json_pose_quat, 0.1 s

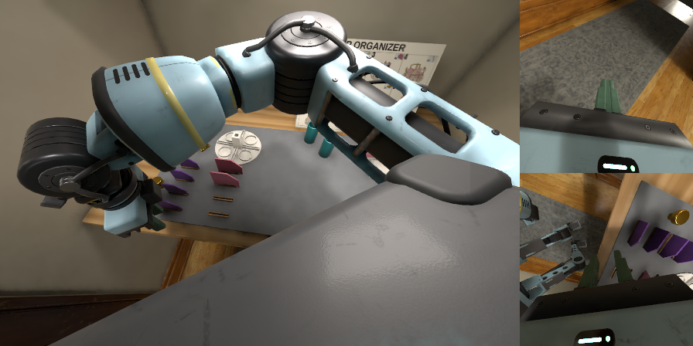R 392 116 923, 1 0 -100, 100 0 1, 28. L -162 267 389, -82 0 -57, 1 100 0, 0. Base. Head -25 56. Camera 181 -31 1290, 51 -24 -83, -42 -91 0
{"right": {"position": [0.392, 0.116, 0.923], "rotation": [0.001, 0.709, 0.705, 0.003], "gripper": 0.028}, "left": {"position": [-0.162, 0.267, 0.389], "rotation": [0.463, -0.002, -0.887, -0.001], "gripper": 0.000}, "base": [0.000, 0.000, 0.000], "head": [-0.437, 0.977]}

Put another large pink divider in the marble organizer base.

{"right": {"position": [0.393, 0.117, 0.923], "rotation": [0.001, 0.709, 0.705, 0.002]}, "left": {"position": [-0.161, 0.267, 0.388], "rotation": [0.463, -0.003, -0.886, 0.000]}, "base": [0.009, 0.011, -0.076]}
